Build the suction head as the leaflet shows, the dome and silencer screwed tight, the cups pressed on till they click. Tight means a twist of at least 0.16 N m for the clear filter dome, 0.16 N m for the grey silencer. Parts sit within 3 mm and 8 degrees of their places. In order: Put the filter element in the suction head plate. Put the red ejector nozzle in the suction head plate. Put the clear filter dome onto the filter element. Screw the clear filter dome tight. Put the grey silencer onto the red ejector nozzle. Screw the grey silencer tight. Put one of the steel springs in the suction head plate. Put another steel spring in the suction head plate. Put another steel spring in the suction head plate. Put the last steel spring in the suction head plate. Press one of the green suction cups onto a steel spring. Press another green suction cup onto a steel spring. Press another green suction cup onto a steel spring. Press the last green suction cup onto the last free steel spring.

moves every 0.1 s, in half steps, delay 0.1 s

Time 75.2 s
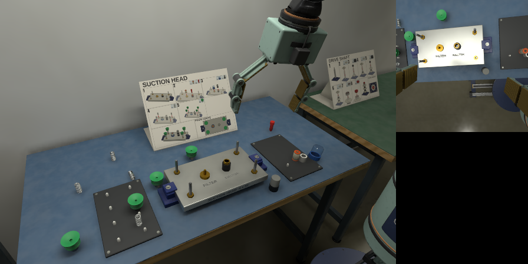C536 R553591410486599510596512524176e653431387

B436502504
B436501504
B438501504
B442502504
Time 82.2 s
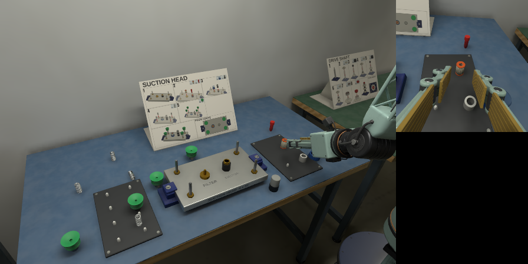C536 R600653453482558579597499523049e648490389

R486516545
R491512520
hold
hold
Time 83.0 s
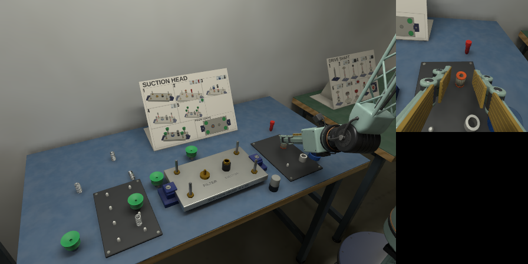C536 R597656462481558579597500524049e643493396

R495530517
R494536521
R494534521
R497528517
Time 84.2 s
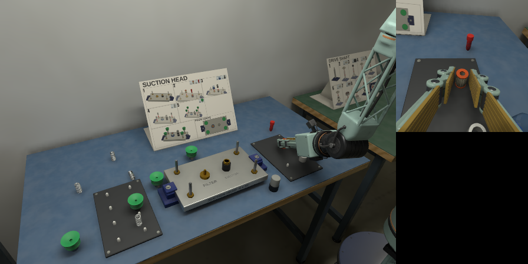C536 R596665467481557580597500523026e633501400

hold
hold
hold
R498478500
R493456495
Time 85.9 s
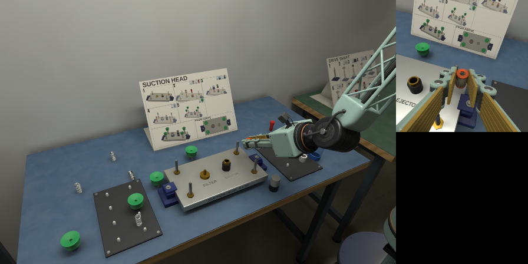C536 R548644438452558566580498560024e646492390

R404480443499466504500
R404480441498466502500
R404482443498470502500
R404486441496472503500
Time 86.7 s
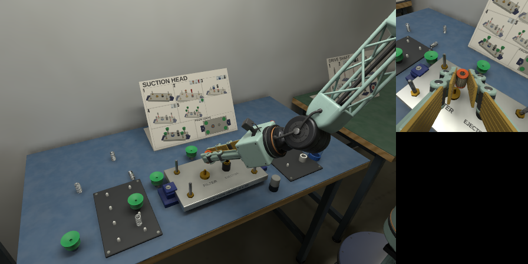C536 R509641415434558547557499582024e638497386

R498526498
hold
R502502502
hold
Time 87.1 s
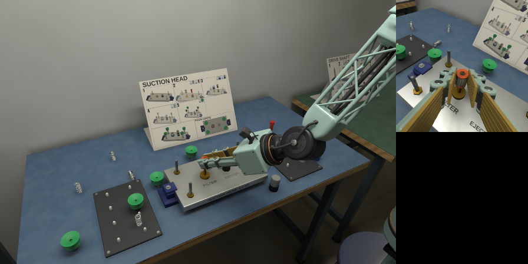C536 R508645415432557546556500583024e634501386

hold
hold
R500504500
R500510498498500498500
R500512498
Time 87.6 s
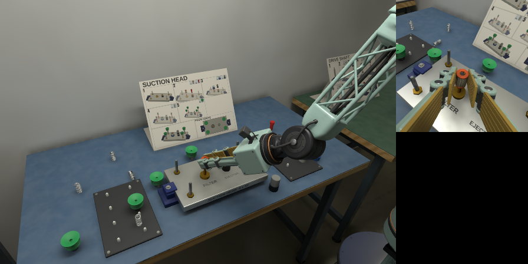C536 R508645415432557546556500583024e634501386

R500512500
R500518500
R500526500
R500526500
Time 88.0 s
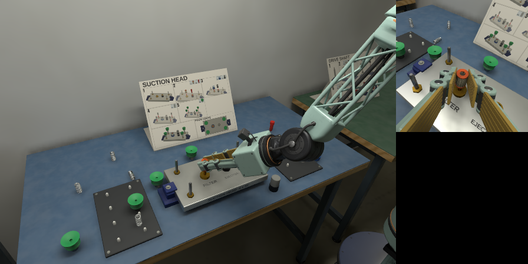C536 R508649414432558545556500583024e632503385

R500522500
R500516500
R500512500
hold
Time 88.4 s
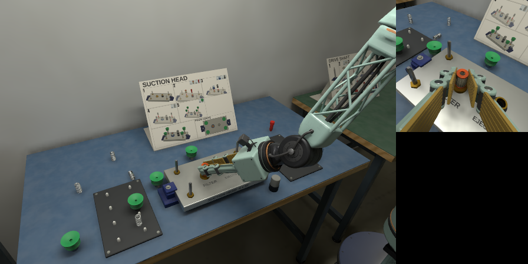C536 R509653414432558545556500583024e629505385

hold
hold
R500500500500500500500
hold
hold
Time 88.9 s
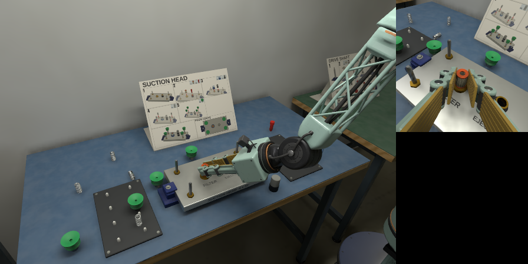C536 R509654414432558546556500583024e629505385

hold
R500500500500500500516
hold
hold
hold
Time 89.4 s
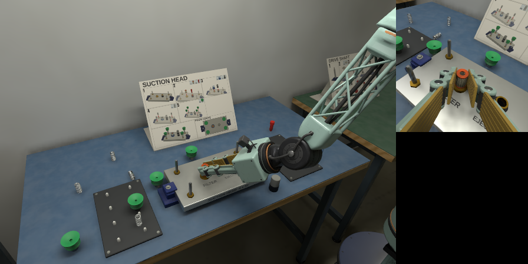C536 R509654414432558546556500583033e629505385

hold
hold
R504494497
R511478492
R525460491500500500505
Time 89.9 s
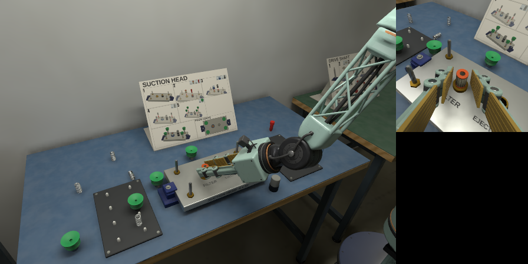C536 R509653414432558546556500583040e629505385

R545448502
R563450521500502498500
R574462545500506498500
R578480567500512500500
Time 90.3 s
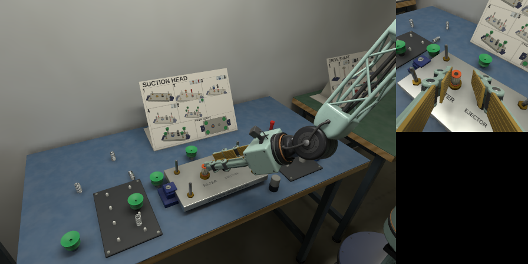C536 R518644415432557546556500583045e639496386

R578494579500516500500
R576498581500518498500
R577498583502518498500
R576500581502520498500
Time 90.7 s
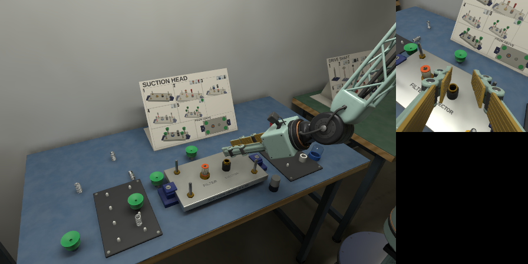C536 R536641432436558551563501577045e649489394

R576502581502520498500
R576502581502520498500
R575500584502520498500
R575500584502522498500
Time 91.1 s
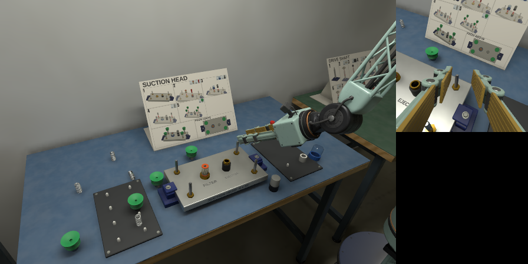C536 R552641448443558558572501569045e654486401

R576500581502522498500
R576500581504520499500
R577500583504520499500
R576502581502520498500
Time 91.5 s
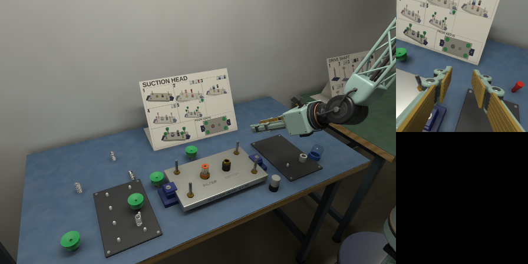C536 R566640463449558564579501561045e657484406

R577502583502522498500
R577504583502522498500
R571512585502518498500
R566522583504516497500
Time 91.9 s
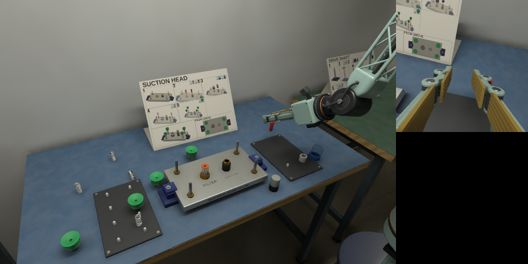C536 R583641482459558570587501550045e662482416

R553540578504512499500
R536550564502510500500
R518548543
R504536522
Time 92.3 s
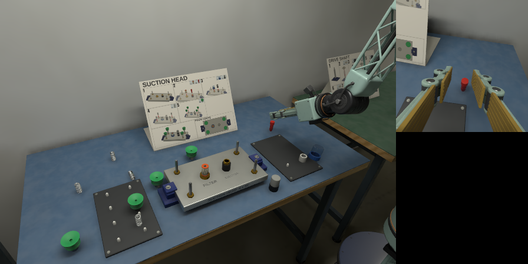C536 R593647496463558573590501544045e657486424

R499518506
R498506502
hold
hold
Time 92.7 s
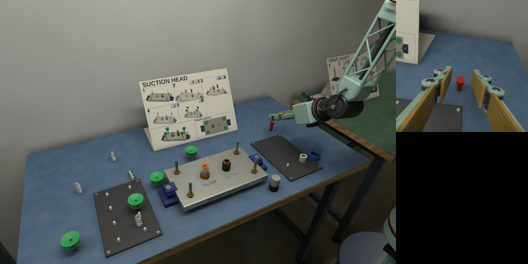C536 R593652499464557574590501543045e652489427

hold
R497510505
R494520511
R493526516
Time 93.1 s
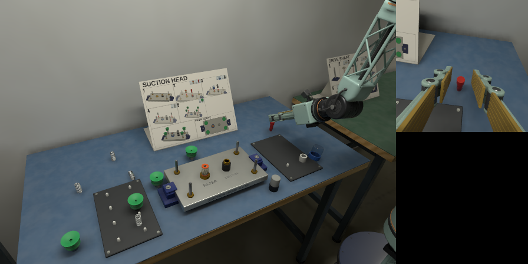C536 R593653499465557574590500543045e650491428

R495526515
R494522513
R496518511
R499508506
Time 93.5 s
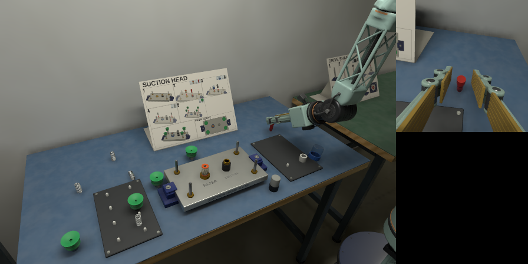C536 R591658502465557574590500543045e646494431

hold
hold
R500500498500500500465
hold
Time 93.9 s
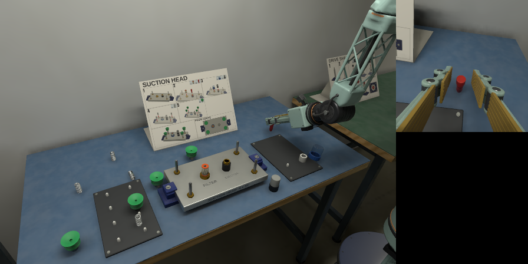C536 R591659503465557574590500543045e645495432

hold
hold
hold
hold
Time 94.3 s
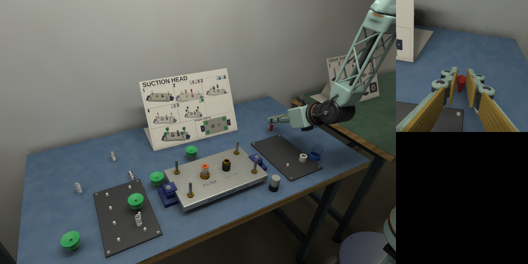C536 R591659503465557574590500543019e645495432

hold
hold
R498478500
R495454495500498500500
R478438471500496500500
